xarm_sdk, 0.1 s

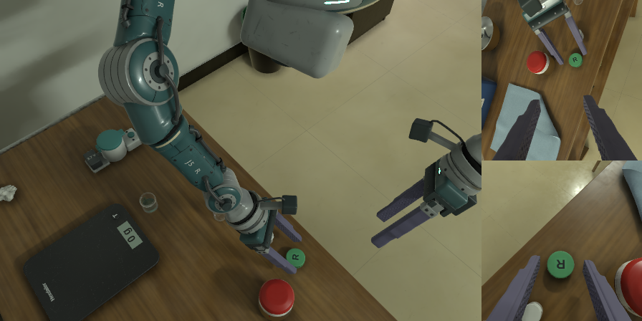R 299 13 34, 8 56 -82, 99 -14 0, 54. L 308 141 191, 18 -51 -84, -88 30 -38, 54. Camera 606 -47 791, -56 -6 -83, -9 100 -2
right.set_servo_cartesian([299.1, 13.0, 33.5, 180.0, -34.7, 81.8])
right.set_gripper_position(572)
left.set_servo_cartesian([308.1, 140.9, 190.8, -155.9, -23.2, -119.0])
left.set_gripper_position(573)

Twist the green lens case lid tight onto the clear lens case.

right.set_servo_cartesian([297.1, -0.3, 54.9, 178.9, -31.8, 72.4])
left.set_servo_cartesian([307.9, 140.9, 190.6, -155.9, -23.2, -119.0])
